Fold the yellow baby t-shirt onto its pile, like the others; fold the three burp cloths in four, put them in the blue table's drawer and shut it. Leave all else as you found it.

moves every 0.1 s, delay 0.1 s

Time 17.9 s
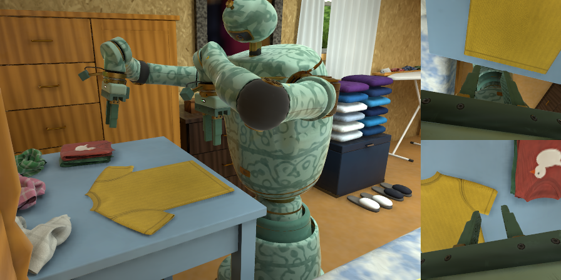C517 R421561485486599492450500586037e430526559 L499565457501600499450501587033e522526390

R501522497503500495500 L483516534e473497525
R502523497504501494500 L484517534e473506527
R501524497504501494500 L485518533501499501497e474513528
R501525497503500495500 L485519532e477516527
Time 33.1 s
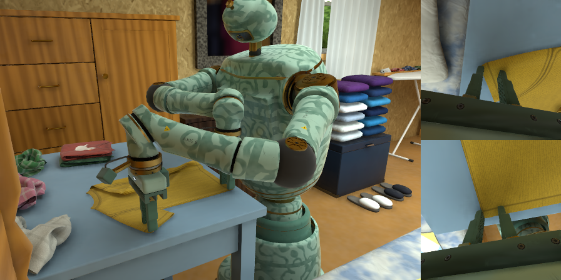C517 R508593445499600502450498587026e460540497 L466594399500600500450500587026e535552384

L500503500500500500497
R500502501 L500503501500500500508
R500502502500500500497 L500503502
R499503502 L500503502500500500497
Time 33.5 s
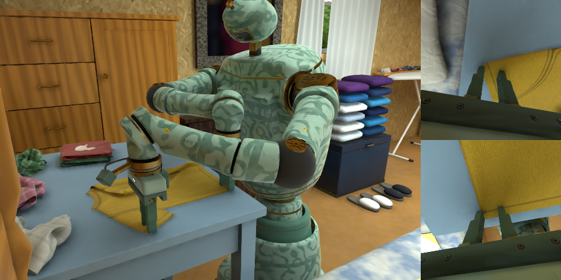C517 R508594445499600502450498587026e460540497 L465594399500600500450500587024e535552385

R499503502500500500496 L500503503
R499502502500500500494 L499503503500500499495
R499502502 L499502503
R499503502500500500496 L499502503500500500495
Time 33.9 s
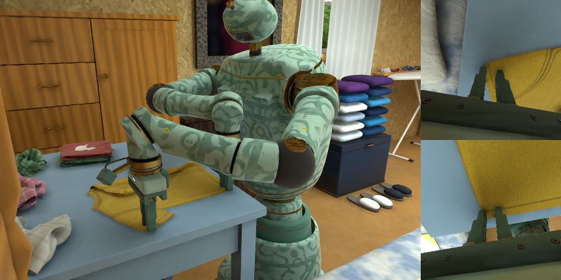C517 R508595446499600502450498587017e459541498 L465594399500600500450500587017e534552385

R499502502
R499502502500500500497 L500503502501500500497
R498502503 L499503503
R498502503500500500497 L499502503500500500497
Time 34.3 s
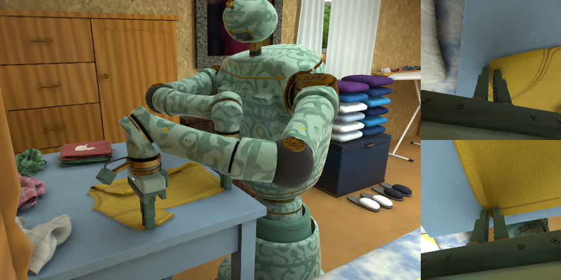C517 R508595447499600502450498587010e458541498 L465594400500600500450500587009e534552385

L499502503
R499502501500500501495 L500503502500500500495
R499502501 L500503501
L500502501
